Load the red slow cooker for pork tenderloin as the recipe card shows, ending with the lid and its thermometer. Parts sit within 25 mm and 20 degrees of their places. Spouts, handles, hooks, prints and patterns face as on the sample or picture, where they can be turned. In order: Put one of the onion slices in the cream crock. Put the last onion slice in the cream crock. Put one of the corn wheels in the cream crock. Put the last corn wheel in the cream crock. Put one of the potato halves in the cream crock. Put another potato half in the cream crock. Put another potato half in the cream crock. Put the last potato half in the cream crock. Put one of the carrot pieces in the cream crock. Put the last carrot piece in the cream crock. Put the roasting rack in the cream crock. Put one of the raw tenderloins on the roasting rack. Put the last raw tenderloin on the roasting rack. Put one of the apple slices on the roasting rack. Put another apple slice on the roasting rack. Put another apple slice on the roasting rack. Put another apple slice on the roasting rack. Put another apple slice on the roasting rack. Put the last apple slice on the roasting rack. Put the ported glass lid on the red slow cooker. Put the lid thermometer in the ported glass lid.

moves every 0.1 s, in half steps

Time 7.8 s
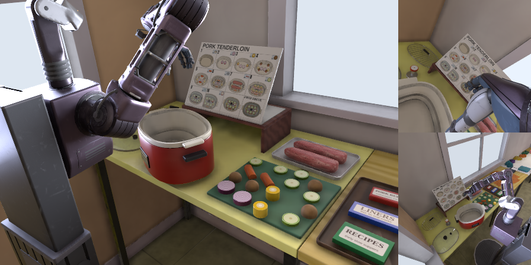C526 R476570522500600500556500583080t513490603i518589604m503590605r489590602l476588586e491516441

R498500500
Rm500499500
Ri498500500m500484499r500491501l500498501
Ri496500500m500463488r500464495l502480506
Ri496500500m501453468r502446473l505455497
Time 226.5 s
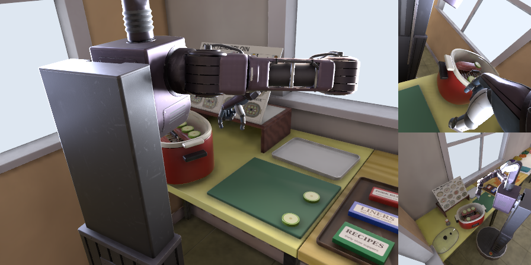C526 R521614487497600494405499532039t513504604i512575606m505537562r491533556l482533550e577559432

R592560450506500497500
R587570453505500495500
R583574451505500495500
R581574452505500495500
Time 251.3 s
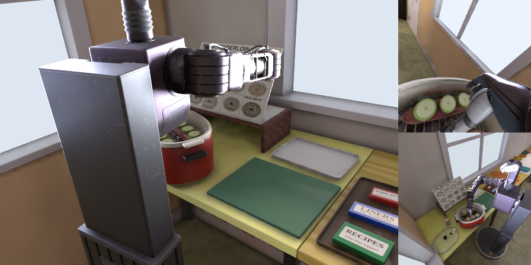C526 R461608511496599484404500527060t513490603i513589604m505537562r492534556l482533550e545562485

hold
hold
hold
hold
B500501499
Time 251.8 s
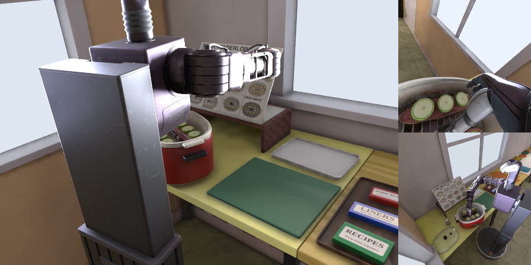C526 R461607512496599484404500528061t513490603i513589604m505537562r492534556l482533550e545562485

B498506497
B496514493
B494524489
B492533484
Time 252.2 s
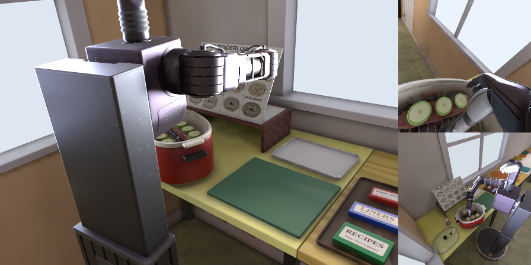C526 R458607513495599484404500530061t513490603i513589604m505537562r492534556l482533550e540562485

R492500501500500500500 B489542480
B488548477
B487554474
B486559471
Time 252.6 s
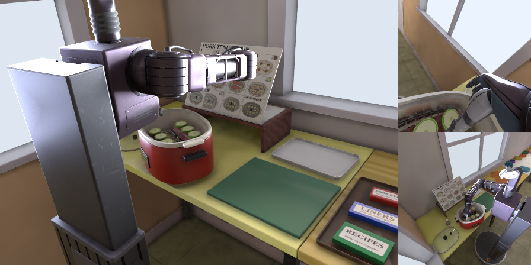C526 R443607519494599484407500536061t513490603i513589604m505537562r492534556l482533550e524562485

B485564469
B484566468
B484568467
B483570466
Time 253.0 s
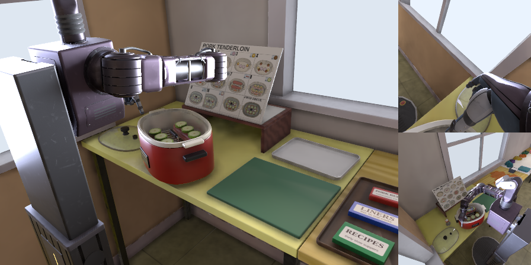C526 R425607529493599485411500545061t513490603i513589604m505537562r492534556l482533550e503562488

B484569466
B484565468
B485563470
B486557472
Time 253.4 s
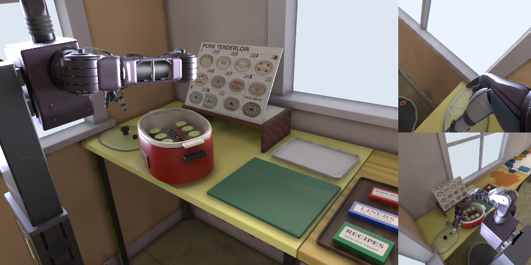C526 R406607542491599486415500553061t513490603i513589604m505537562r492534556l482533550e480562493

B487552474
B489545478
B491538482
B493529486
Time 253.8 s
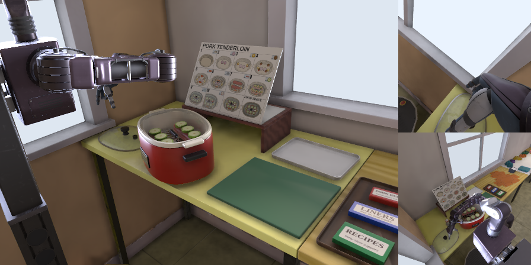C526 R395607552490599486419500559061t513490603i513589604m505537562r492534556l482533550e465562497

B494520490
B497511494
hold
hold
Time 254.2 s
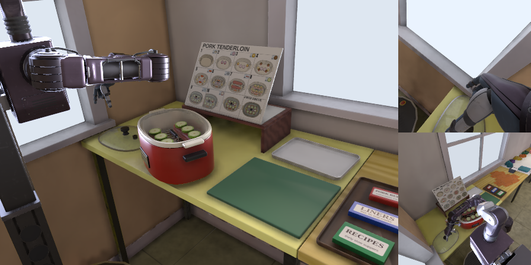C526 R392607554490599486420500560061t513490603i513589604m505537562r492534556l482533550e461562499

hold
hold
hold
hold
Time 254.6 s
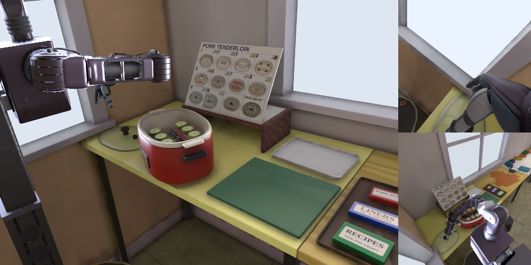C526 R392607554490599487420500560061t513490603i513589604m505537562r492534556l482533550e461562499

hold
hold
hold
R504512516500504500500
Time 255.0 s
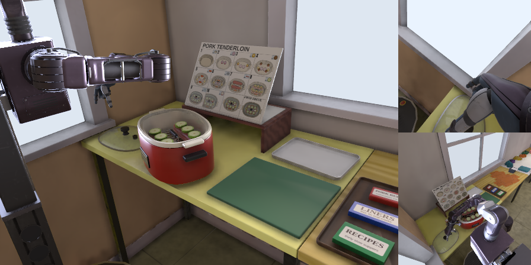C526 R392607554490599487420500560061t513490603i513589604m505537562r492534556l482533550e461562499

R508526535502508498500
R518544560502512498500
R524554578504514498500
R527566587504516498500
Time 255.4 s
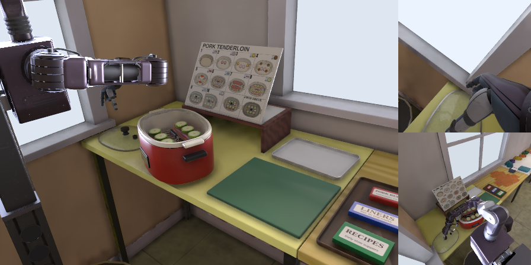C526 R396615564490599488425500566061t513490603i513589604m505537562r492534556l482533550e457566502

R529570585504518498500
R525580573503518496500
R519584556503516496500e456556518
R510572533504512498500e465552508
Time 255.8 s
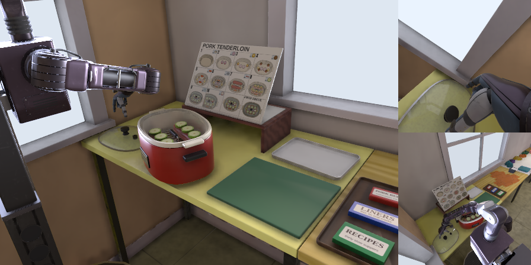C526 R401630579490599491432500574061t513490603i513589604m505537562r492534556l482533550e449576508

R504552516e478538501
R503530506
R500516502
hold
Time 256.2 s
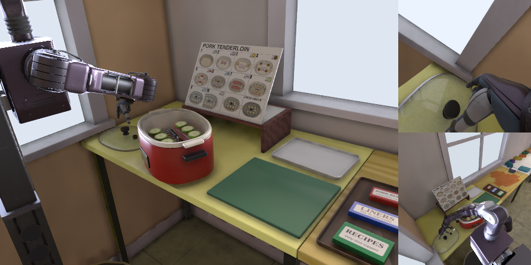C526 R402637581490599492434500575061t513490603i513589604m505537562r492534556l482533550e446581508

hold
hold
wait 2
Ri501500501m500500505
Ri503500501m499502520
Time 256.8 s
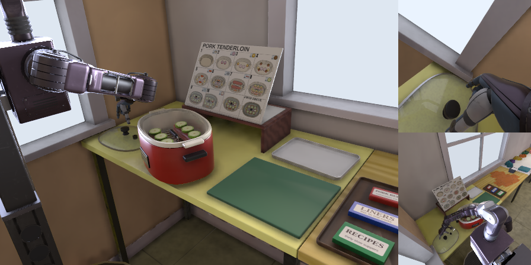C526 R402637581490599492434500575061t513490603i514590604m505536565r492534556l482533550e446581508

Ri505500501m499521537
Ri506500501m500548536
Ri504500500m501550522
Rm501529505
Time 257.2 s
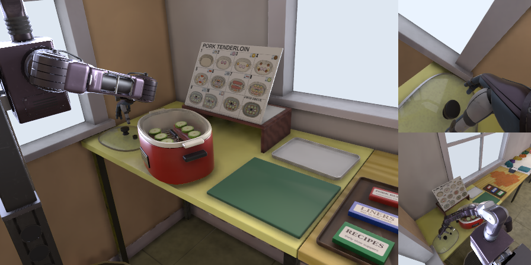C526 R402637581490599492434500575080t513490603i520589604m505582606r492534556l482533550e446581508

Rm501513499
hold
R498506498t500506501i500491501m500493500
R498524500t500511501i500484501m500488500
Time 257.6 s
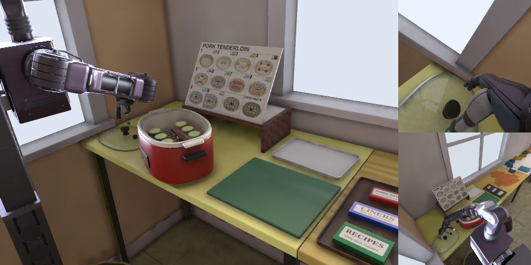C526 R402638581490599492434500575078t513493604i520584605m505584605r492534556l482533550e446581508

R498542500t500515501i500486501m500488500
R496550500t500504500i500499500m500499500
R498548500t500508500i500498500m500497500r500500499l500500499
R498544500t499502500i500499500m500499500r500501500
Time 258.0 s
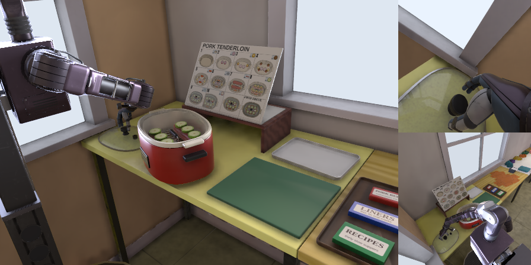C526 R402647581490599492434500575059t513504605i520575605m505577605r492534555l482533550e442586508

R498536500t500507500i500495500m500495500r500500499
R498520498t499500500i500500499m500499500r500500501
Rt500505500i500498500m500497500r500500499
Rt500499500i500500501r500500501l500500501
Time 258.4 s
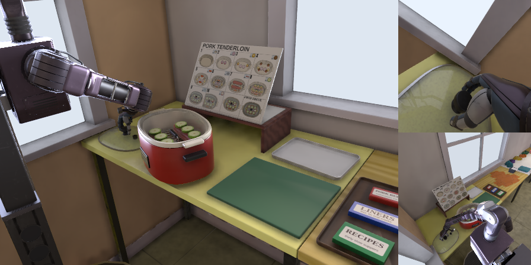C526 R401651581490599492434500575053t512508605i520573605m505573605r492534555l482533550e440589508

Rt500504500i500494500m500495500
Rt500503500i500495500m500495500
Rm500495500
R498500500t500504500i500495500m500495500
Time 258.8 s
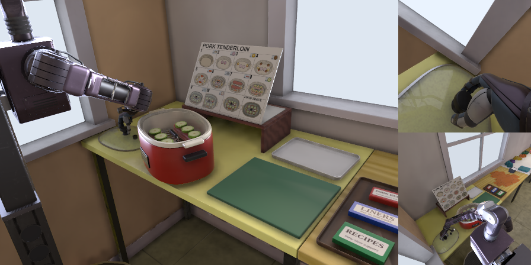C526 R402651581490599492434500575044t513511605i520568605m505568605r492534556l482533550e440589508

Rt500504500i500495500m500495500
Rt500504500i500495500m500495500
Rt500504500i500495500m500495500
Rt500504500i500495500m500495500
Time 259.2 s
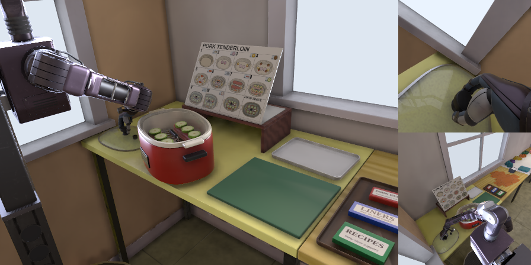C526 R401651581490599492434500575033t513515605i520561605m505562605r492534556l482533550e440589508

Rt500504500i500495500m500495500
Rt500505500i500499500m500495500
Rt500500499m500495500
Rm500495500
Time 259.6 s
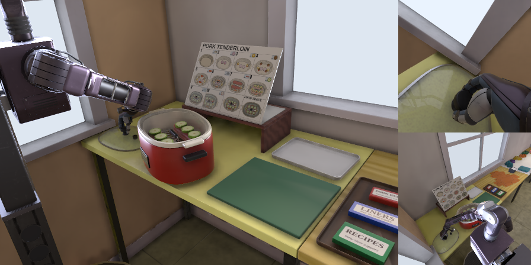C526 R401651581490599492434500575030t513516605i520561606m505556606r492534556l482533550e440589508

Rt500503499i500497499m500499499r500500499
Rt500510499i499495499m500498499l500500499
Rt501515498i499493499m500497498r500500497l501500498
Rt501516497i499492499m500495498
Rt501514497r500500497l501500498
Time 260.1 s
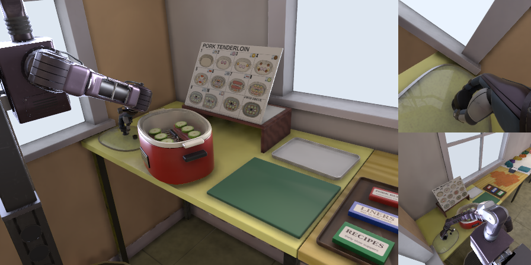C526 R402651581490599492434500576025t513519604i520560606m505555605r492534553l483533548e440589508

Ri499491498m500494498l500500498
Rr500500498l500500498
Rr500500498l500500498
hold
Rm500497499r500500498l500500498
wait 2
R500496498r500501498l500501498
hold
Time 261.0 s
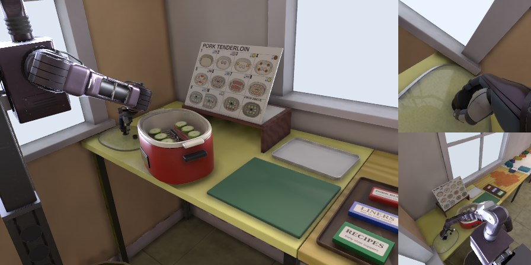C526 R401651581490599492434500576025t513519604i520560605m505554605r492534549l482533544e440589508

hold
hold
R505488491r499501499l500501500
R514482482
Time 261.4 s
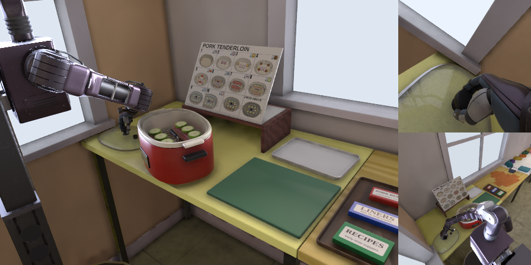C526 R402651580491599492435500576025t512519604i520560605m505554605r492535547l482535543e440589507

R523480471
R526478466
R521468473
R512452484e533470488
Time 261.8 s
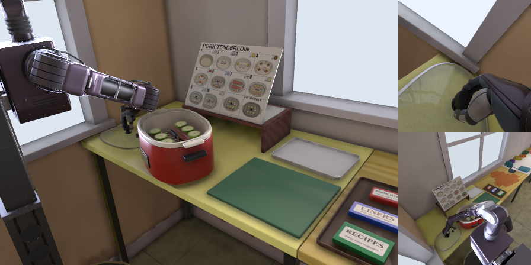C526 R407646575491599492435499576024t512520604i520560606m505553605r491535547l482535543e447587502

R495432495498502500500e528458500
R482416498e525452507
R474408501500504498500e520450512
R470406504500504498500e514450514
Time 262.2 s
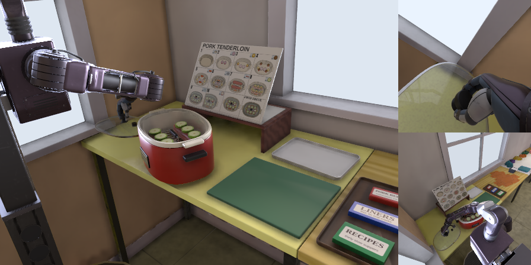C526 R404631575491599492436500577024t512520604i520560605m505553605r491535547l482535543e452579502

R468404504500506500500t503513497r500501500e510448517
R468402500500506502500e510446515
R481400490500508500500e518444502
R499402476500510500500e527444489
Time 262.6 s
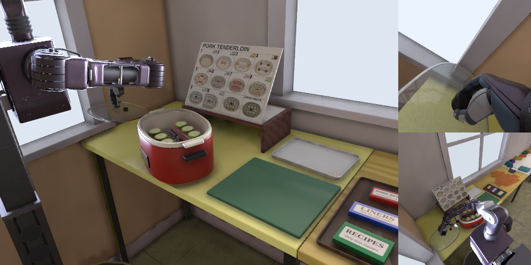C526 R400612574491599493440500580024t513520604i520560606m505553605r491536547l482535543e455568505

R523412461500510500500e538448469
R544424450500510500500e546456450
R563436440500512500500e552462431
R574446432500512500500e554468415
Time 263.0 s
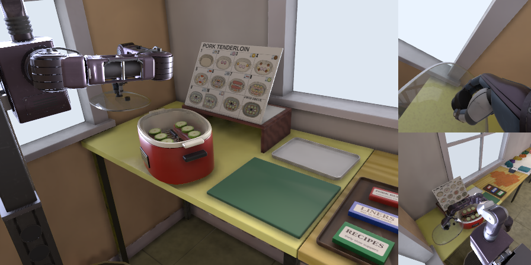C526 R409599564490599494446500584024t513520604i520560606m506553605r491536547l482535543e464559495

R580458427498512500500e549474407
R583464425498512500500e544484398
R585474425498512500500e537488393
R587482425500510500500e528494390
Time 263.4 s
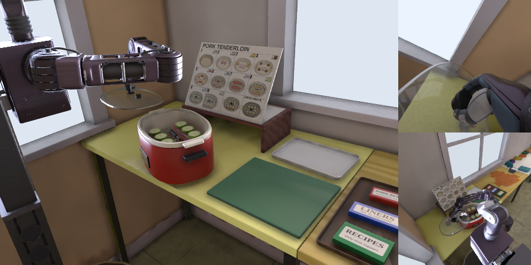C526 R426593550489599494453500589024t513520604i520560606m505553605r491536547l482535543e472556476

R587490425500508500500e520496389
R587494423500510500500e511496394
R585502423498510500500e505498393
R585506423498508500500e497500398
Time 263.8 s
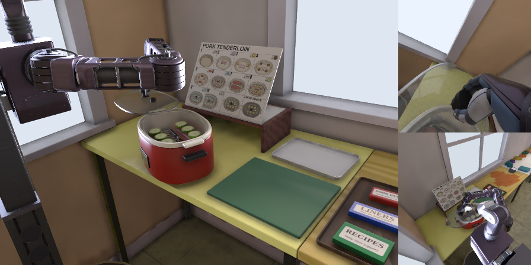C526 R444593535489599495459500591024t513520604i520560606m505553605r491536547l482535543e475555455

R585510425498508500500
R585514425500508498500
R582518427500508498500
R572524434500508498500
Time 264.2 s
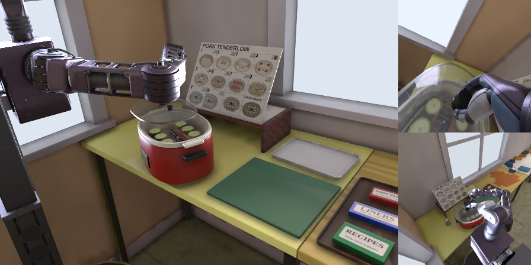C526 R461597520489599496464500593024t513520604i520560606m505553605r491536547l482535543e473557437

R553524453498506500500
R531522472
R511514489
R503506496
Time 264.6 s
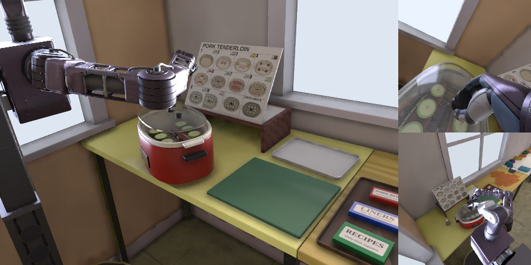C526 R467601514488599496466500594024t513520604i520560606m505553605r491536547l482535543e471558431

R498500498
hold
hold
hold
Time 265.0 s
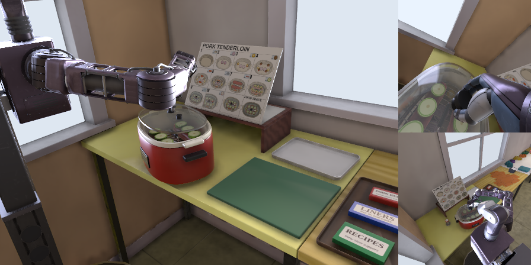C526 R467602514488599495466500594024t513520604i520560606m505553605r491536547l482535543e470559430

hold
hold
hold
hold
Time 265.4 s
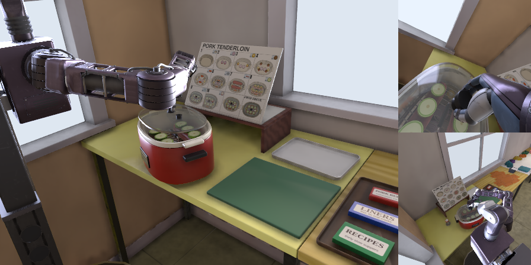C526 R467602514488599495466500594024t513520604i520560606m505553605r491536547l482535543e470559430

R494494503
hold
hold
hold
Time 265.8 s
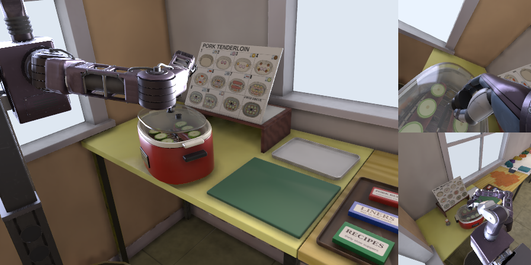C526 R467602515488599495466500594024t513520604i520560606m505553605r491536547l482535543e470559431

R498510498500504500500
R498524496500506500500
R498530496
R498524498
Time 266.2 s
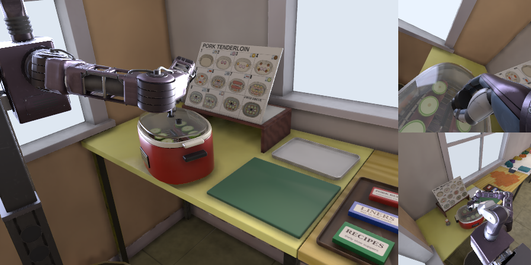C526 R467607514488599496468500595024t513520604i520560606m505553605r491536547l482535543e470560430

R498522500500502498500
R496520500t501509498i499492498m500499499
R496512500t501503500i500497500m500499500
Rt500499500i500501500m500501500
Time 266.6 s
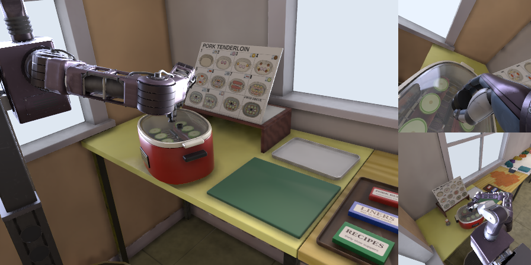C526 R467611514489599496469500595026t513518605i521561606m505554605r491536547l482535543e470562430

Rt500497500i500503500m500503500
Rt500496500i500505500m500505500
Rt500487499i499513499m500517500r500500501l501498502
Rt500488500i499511500r500498505l500499502
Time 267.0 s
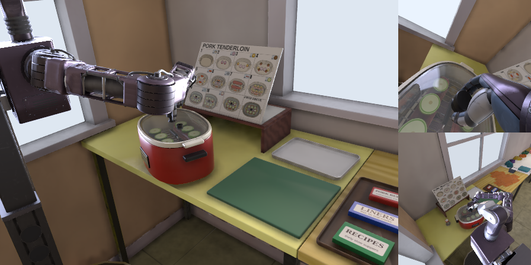C526 R467610514489599496469500595045t513510604i520570605m506565605r491536548l482534544e470562430

Rt500493500i499505500r500499504l500498505
Rt500499500m500503500l500499504
Ri500498500r500498503l500500503
Rr500498503l501500501
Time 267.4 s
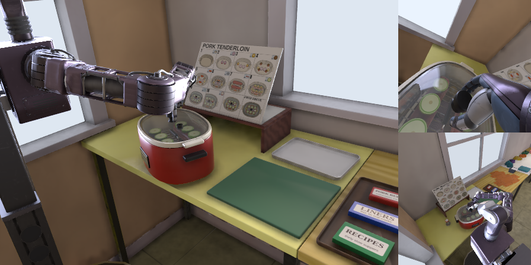C526 R467610514489599496469501595052t513506604i520572606m506571605r492534553l482533548e470562430

Rl501500501
hold
Rr500501501l500500501
Rl500500501
Rr500501501
hold
hold
R498500500
hold
hold
R498500502
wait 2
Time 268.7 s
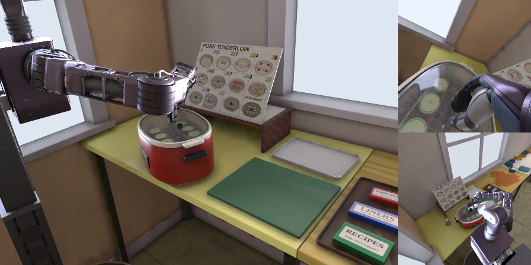C526 R467610514489599496469501595052t513507604i520572606m506571605r492534555l482533550e470562430

R496480502e502486500
R495462509
R491448521502498498500
R485452540
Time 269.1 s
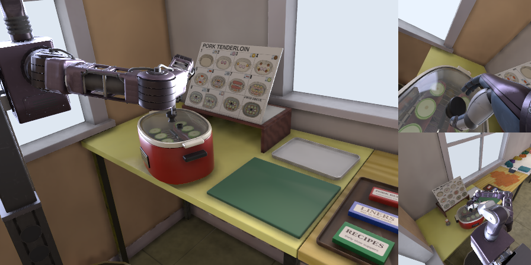C526 R466603516489599496469500595052t513507604i520572606m506571605r492534555l482533550e471559431

R476462567501496496500
R471478590501494496500
R467492605501494494500
R466502611503494494500e512502607
